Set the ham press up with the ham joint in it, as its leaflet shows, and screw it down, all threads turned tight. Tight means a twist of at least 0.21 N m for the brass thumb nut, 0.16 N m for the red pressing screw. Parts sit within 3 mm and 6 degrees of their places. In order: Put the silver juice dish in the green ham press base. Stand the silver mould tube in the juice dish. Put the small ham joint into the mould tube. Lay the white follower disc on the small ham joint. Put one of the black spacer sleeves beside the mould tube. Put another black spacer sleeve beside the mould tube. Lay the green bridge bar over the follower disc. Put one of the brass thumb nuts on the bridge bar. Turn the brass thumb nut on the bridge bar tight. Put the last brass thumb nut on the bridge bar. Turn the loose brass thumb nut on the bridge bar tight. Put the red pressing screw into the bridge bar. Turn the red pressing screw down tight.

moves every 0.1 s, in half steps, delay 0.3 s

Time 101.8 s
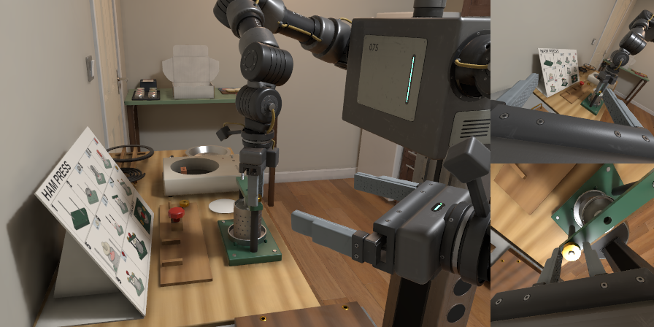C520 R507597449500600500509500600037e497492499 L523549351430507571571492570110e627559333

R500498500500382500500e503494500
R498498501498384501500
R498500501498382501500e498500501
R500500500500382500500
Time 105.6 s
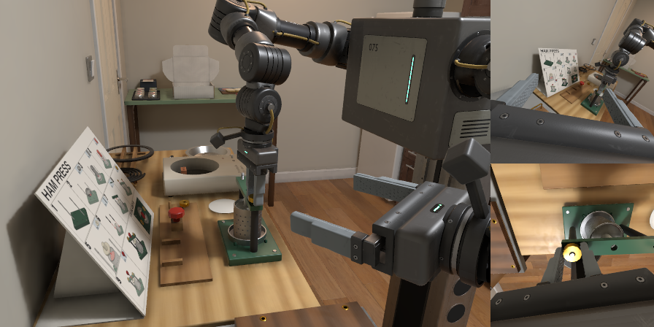C520 R506597449499600500482500598029e492503503 L523549351430507571571491570110e627559333

R503500500499618498500e502498499
R504500499499620498500
R504500499499620498500e502498499
R504500499499620498500e500500500
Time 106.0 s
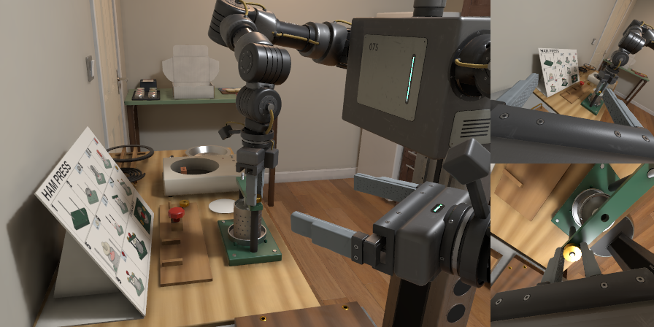C520 R506597449499600500556500583029e492503503 L523549351430507571571491570110e627559333

R504500499499616498500e498504501
R503500500499618498500e498498504
R502500499499618498500
R502500499499596498500e498504501
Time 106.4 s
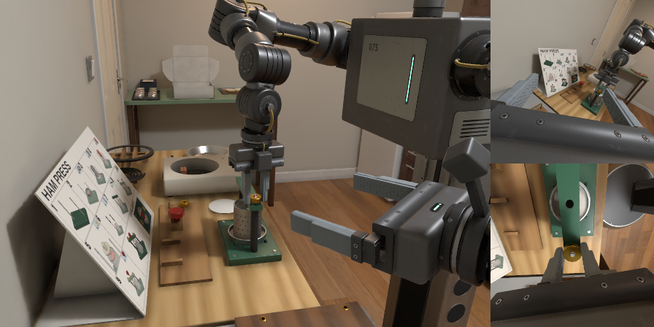C520 R507597449499600500598501518029e492503503 L523549351430507571571492570110e627559333

R502500499499556498500
hold
hold
R503500500500500500500
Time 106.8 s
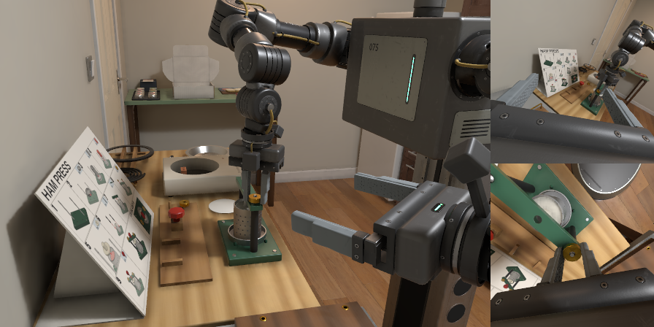C520 R507597449500600500591500458029e492504503 L523549351430507571571492570110e627559333

R503500500500506500500
R503500500500532500500
R503500500500556500500
R503500500500548500500
hold
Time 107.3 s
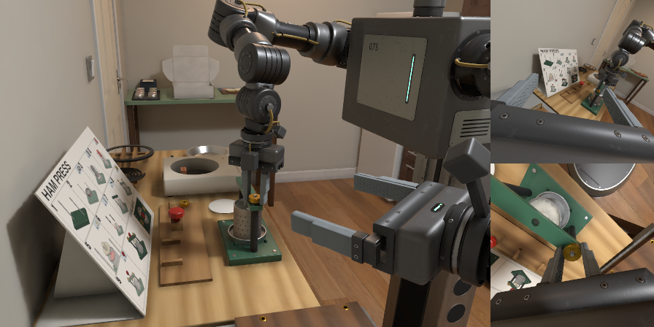C520 R507597449500600500589500455029e492504503 L523549351430507571571491570110e627559333

R502500499499506498500
hold
hold
R502500499500500500510
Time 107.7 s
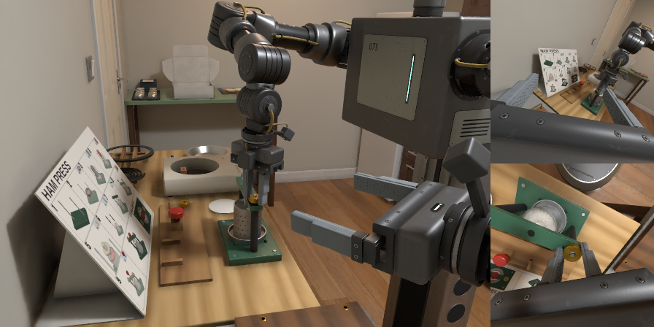C520 R507597449499600500575500434029e491506504 L523549351430507571571492570110e627559333

R502500499500500500508
R500500500
hold
R498490501
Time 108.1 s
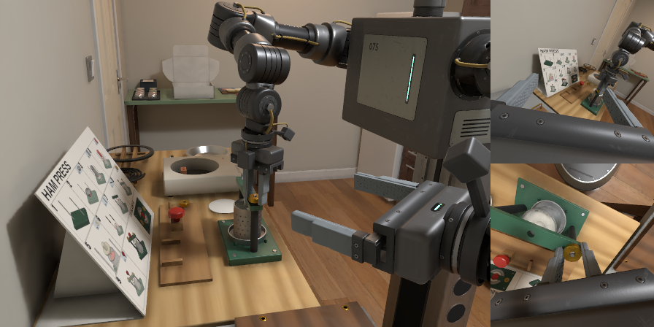C520 R507597449500600500575500434039e491506503 L523549351430507571571492570110e627559333

R500472503e504470505
R494456508500496500500e506444513
R484448522500490500500e504436526
R471462539500472500500e496452541
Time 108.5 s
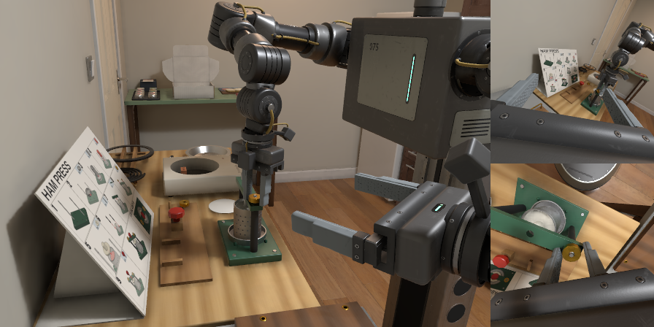C520 R507597449500600500575500434037e491506504 L523549351430507571571492570110e627559333

R457484557500446500500
R448508568500426500500
R445520570500418500500
R446524572500414500500
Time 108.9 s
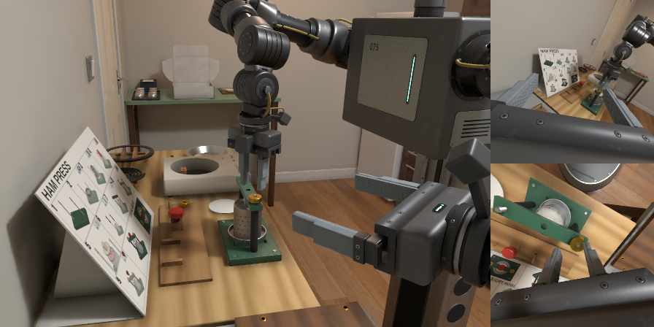C520 R504588452499600500580500440037e492496508 L523549351430506571571492570110e627559333

R447524570500412500500e488496559
R447524570501412502503
R446526569501412502500
R445530570501410502504
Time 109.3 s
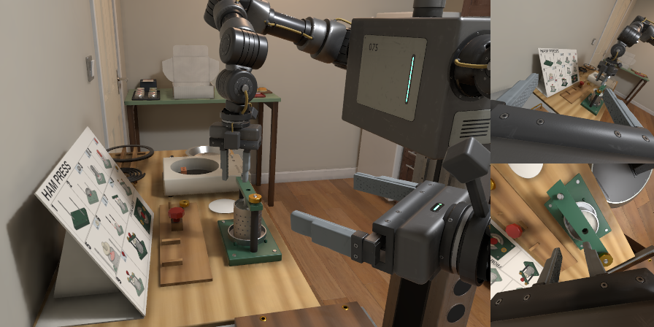C520 R493591467500600499600500494037e487495524 L523549351430507571571491570110e627559333

R445532570500410500500
R446532572500412500500e494506551
R447532570500412500500e492518555
R447532570498412501500e492528558
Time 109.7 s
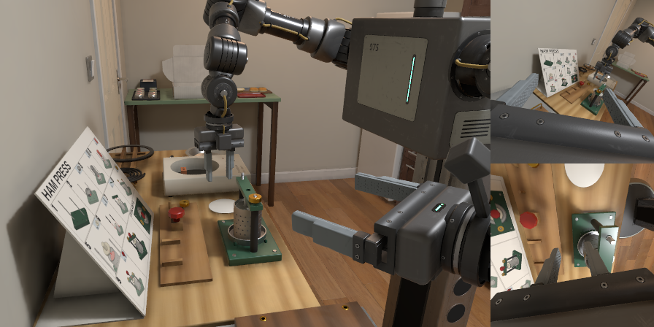C520 R482597480500600500586500550041e485495534 L523549351430507571571492570110e627559333

R447536570498410501503e492538563
R443538571500412503500e493542559
R443540571501412502500e494554556
R446550572501424502500e495556549
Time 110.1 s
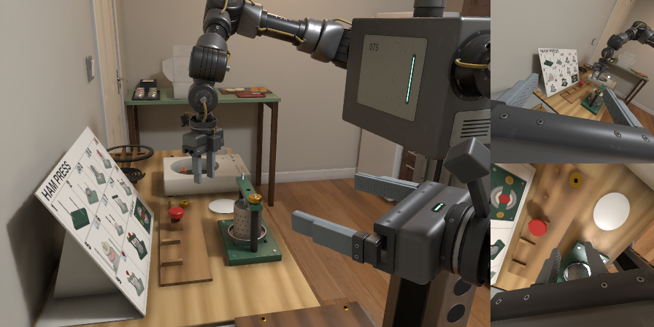C520 R473602492500600500551500586041e484498542 L523549351430507571571492570110e627559333

R451564565500444500500e497558542
R461570550500468500500e497560527
R478562527e496556517
R492540509
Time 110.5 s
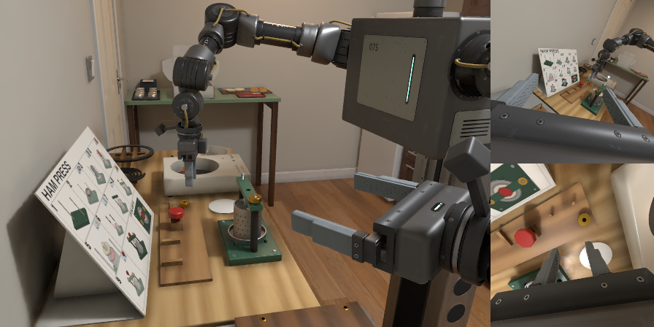C520 R461612507500600500492500600044e483510555 L523549351430507571571492570110e627559333

R500520500500500503500
hold
hold
hold
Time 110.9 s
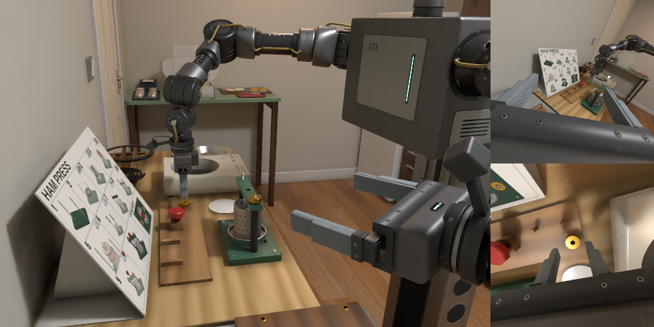C520 R457622512501600500483500599044e482518556 L523549351430507571571492570110e627559333

R500512503
R498524504
R498534504502498499500
R498536501
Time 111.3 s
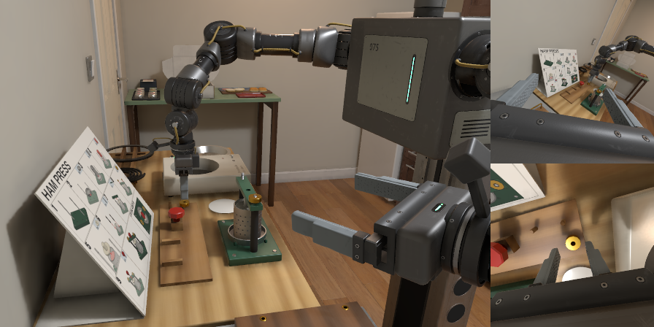C520 R457622512500600500483500599044e482518556 L523549351430507571571492570110e627559333

R500532500
R500522500
R500510500
hold
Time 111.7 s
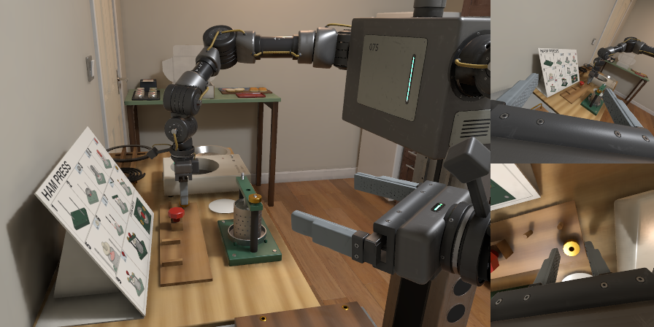C520 R457629512500600500482500598044e482523555 L523549351430507571571492570110e627559333

hold
R500500500500500500476
hold
hold
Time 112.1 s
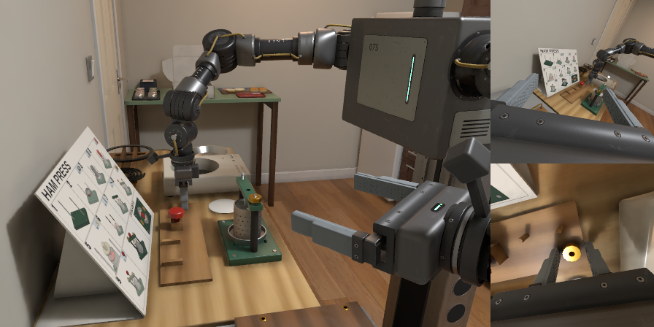C520 R457631512500600500482500598044e482524554 L523549351430507571571492570110e627559333

R501500502
hold
hold
hold
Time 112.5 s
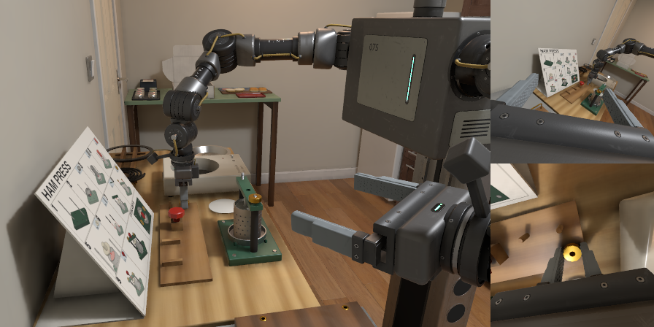C520 R457631512500600500482500598029e482524554 L523549351430507571571492570110e627559333

hold
R502480499
R503458497500498500500
R516432488500482500500
R531420481500460500500
R540426473500436500500
R540440473500420500500e504440489
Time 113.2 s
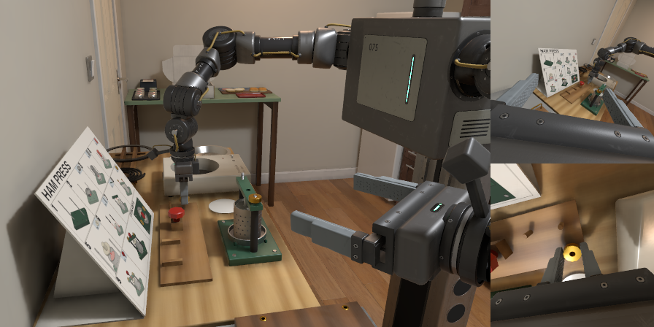C520 R458624512500600500479500598029e482519556 L523549351430507571571492570110e627559333

R540454473500414497500
R539458471500412497500
R540460473500412500500
R540460473500412500500e503474492
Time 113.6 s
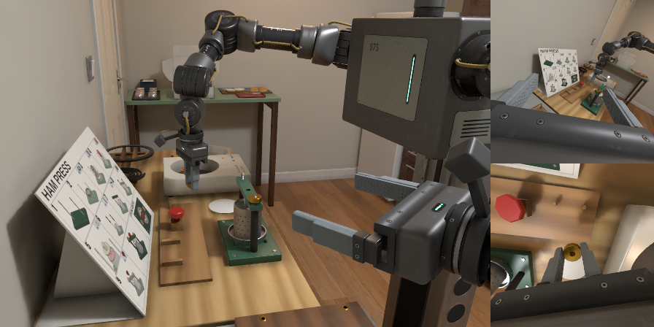C520 R466612507500600500436500577029e483508555 L523549351430507571571492570110e627559333

R540458473500412500500
R540460473502412499500
R538462474500412500500
R538464474500412500500
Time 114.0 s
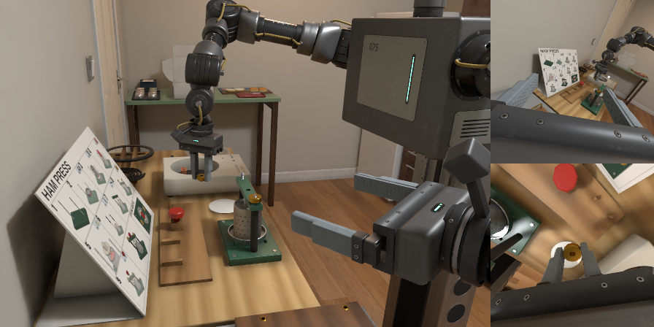C520 R472605502500600500406500535029e484503552 L523549351430507571571492570110e627559333

R540464473499412498500
R540464473500412497500
R540464473500412500500e512458471
R540466473500410500500e513458467
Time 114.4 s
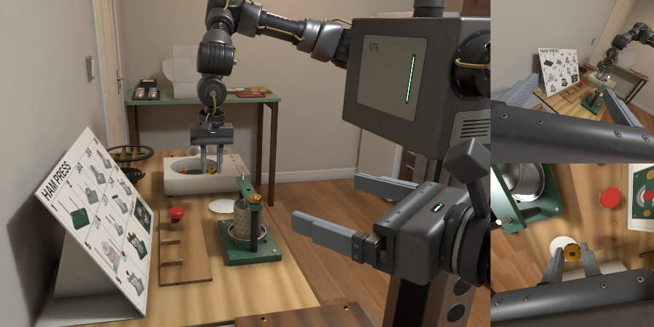C520 R481597496500600500405500470029e485495548 L523549351430507571571492570110e627559333

R540466473500410500500
R540468473500412500500
R540468473500414500500
R540472473500420500500
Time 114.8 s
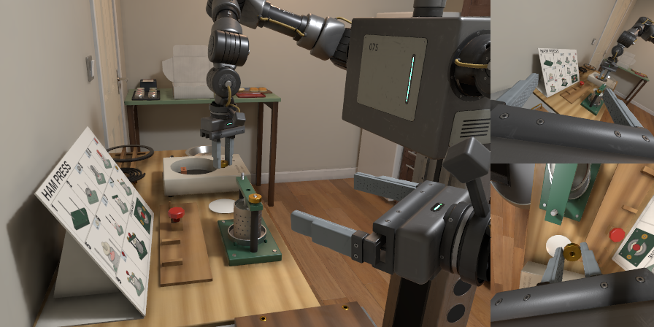C520 R488591491500600500438500422029e487487543 L523549351430507571571492570110e627559333

R538484474502436499500
R535500477502456499500
R524520482499478498500e499508472
R513534491499492498500
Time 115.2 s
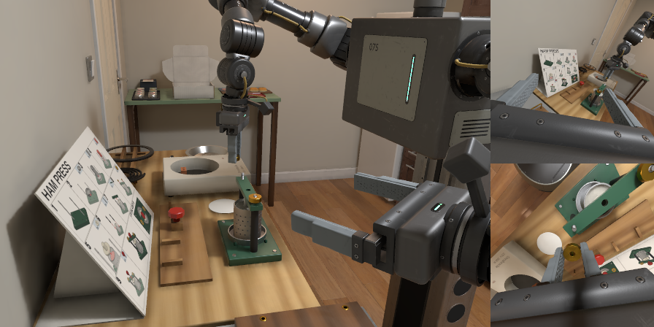C520 R495586486499600500481500402029e489483539 L523549351430507571571492570110e627559333

R504528499
hold
hold
hold
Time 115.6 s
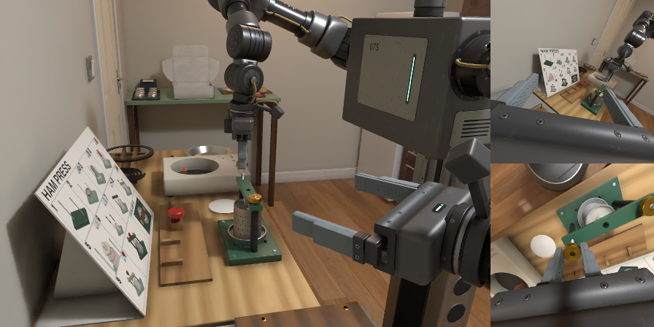C520 R499590483500600500496500400029e489484533 L523549351430507571571492570110e627559333

R500498500
R500502500
R502506499501500502500
R502512499
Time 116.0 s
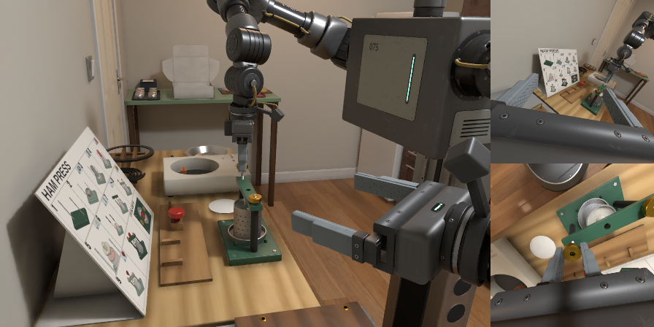C520 R500590483500600500495500400029e489485533 L523549351430507571571492570110e627559333

R502514499
R500516500
R500520500
R501518502
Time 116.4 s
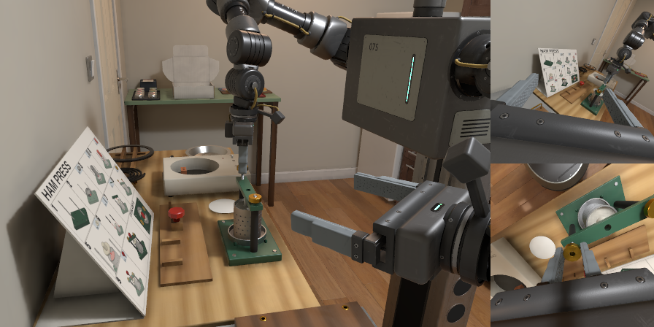C520 R500592483500600501495501400029e489486531 L523549351430507571571492570110e627559333

hold
hold
R500500500
hold
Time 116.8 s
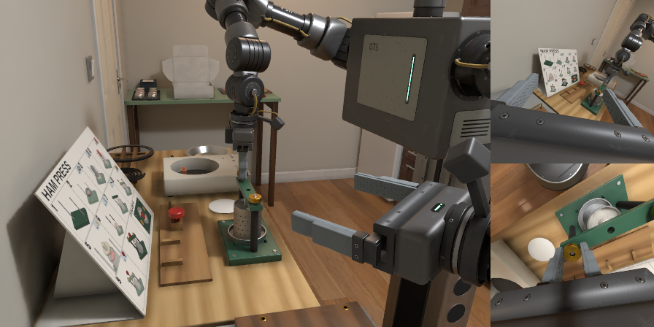C520 R500595483500600500495500400029e488489531 L523549351430507571571492570110e627559333

R500500500498506501500
R500500500498544501500
R500500500500586500500
R500500500500614500500e495510507
R500500500498620501500
R500500500498622501500
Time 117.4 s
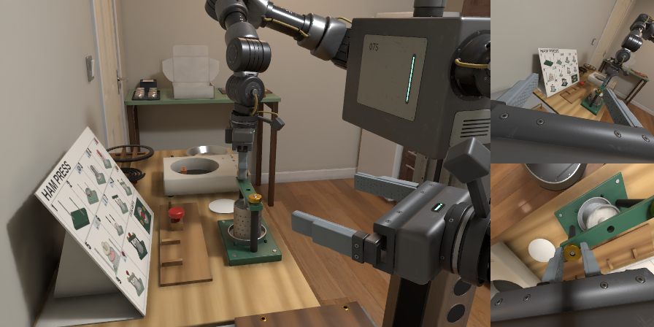C520 R500595483499600500478500402029e487490531 L523549351430507571571492570110e627559333

R500500500498622501500e495510507
R501500502498622501500
R501500502498622501500
R501500502498622501500e497508505
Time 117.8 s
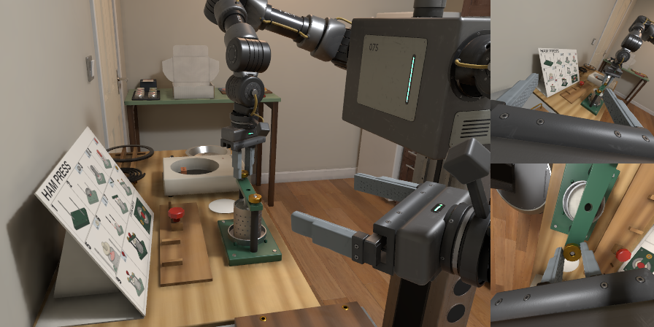C520 R500595483500600501421500438029e487492532 L523549351430507571571491570110e627559333

R501500502498622501500
R501500502500620500500
R501500502500622500500
R503500500500622500500e497508503
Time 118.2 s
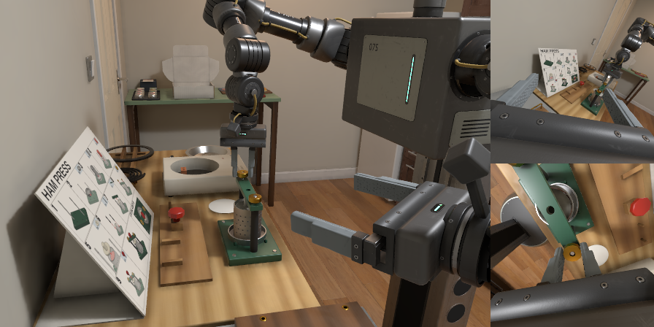C520 R500595483500600500403499524029e486494533 L523549351430507571571491570110e627559333

R503500500500622500500
R503500500500622500500
R503498500498620501500
R503498500498620501500e497508505
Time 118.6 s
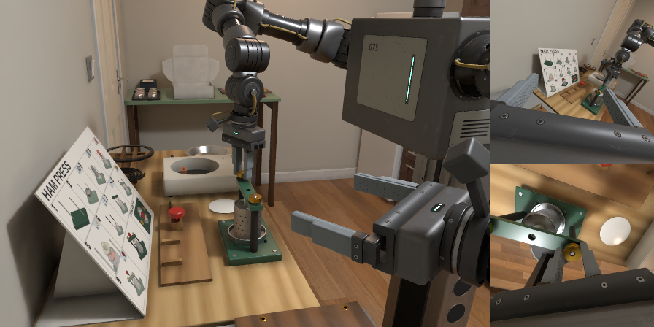C520 R499595483499600500450499587029e485496534 L523549351430507571571491570110e627559333

R503498500498622501500
R504498499499622498500
R504498499499622498500e498508504
R504498499497622500500
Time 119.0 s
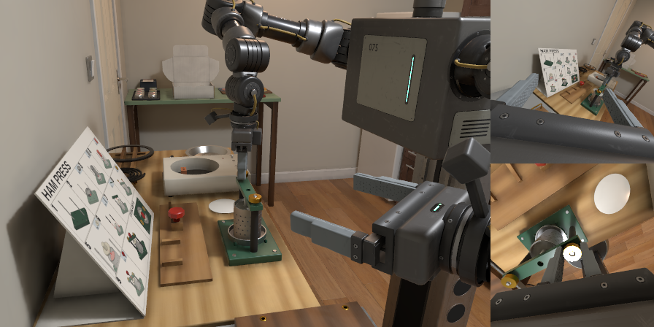C520 R499595483499600500527500596029e484498535 L523549351430507571571491570110e627559333

R503498497498622501500
R503498497498622501500
R503498497497622500500e498508504
R502498499497622500500
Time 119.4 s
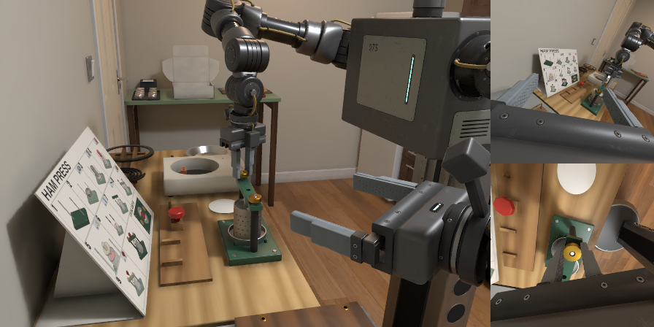C520 R499596483499600500588500547029e484500535 L523549351430507571571491570110e627559333

R502498499497614500500
R502498499500578500500
hold
hold
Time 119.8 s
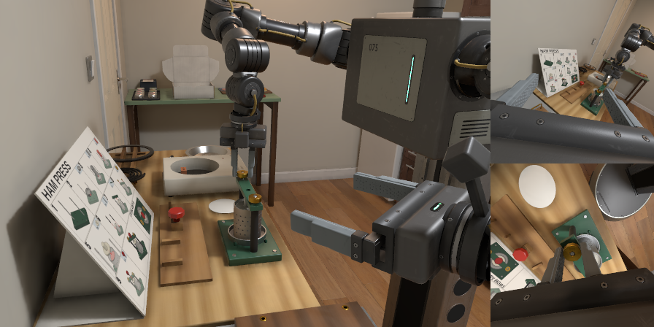C520 R500596483499600500595501469029e483502536 L523549351430507571571492570110e627559333

hold
R502498499500500500510
R502498499500500500508
hold
